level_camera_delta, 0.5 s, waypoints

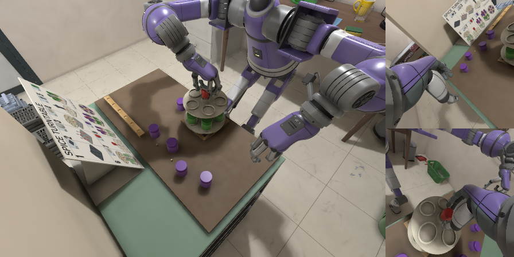R 32 462 537, 0 100 0, 92 0 -39, 42, tips 15 18 125, 24 75 125, 6 76 125, -10 40 66. L 185 448 269, -1 100 0, 94 1 35, 50, tips 15 -14 125, 24 -79 126, 7 -80 126, -10 -41 66. Base. Camera 652, -2 79 62, 100 3 0

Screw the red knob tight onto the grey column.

R500501500500385500490t500506500i500495500m500496500r500500499 L500500500500500500500t500500500i500500500m500500500r500500500 B500500500
